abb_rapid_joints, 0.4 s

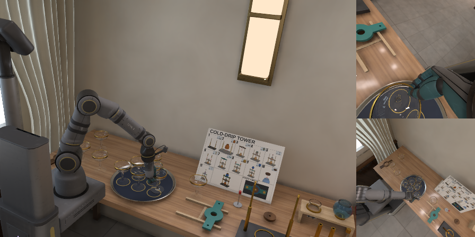R joints 53 12 8 122 -13 42 134, 318 -278 127, 58 -2 -82, -80 -22 -56, 0, tips 13 35 105, 18 46 105, 4 45 106. Torso joints 518. Base. Camera -781 -857 977, 84 37 -39, 43 -90 8
MoveAbsJ [53.0,11.6,7.9,122.3,-13.0,41.6,134.4], vmax, fine, tool0;
g_MoveTo 0.0;
Set_thumb [12.8,34.8,104.8];
Set_index [18.0,46.1,105.1];
Set_middle [3.9,45.1,105.9];
Set_torso [518.0];
Set_base [0.0,0.0,0.0];

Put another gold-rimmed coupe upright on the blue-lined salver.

MoveAbsJ [52.9,14.8,12.0,122.8,-18.9,41.5,142.8], vmax, fine, tool0;
Set_thumb [13.8,46.6,100.7];
Set_index [17.2,38.7,102.1];
Set_middle [4.1,39.8,103.6];
Set_base [0.1,0.1,0.0];
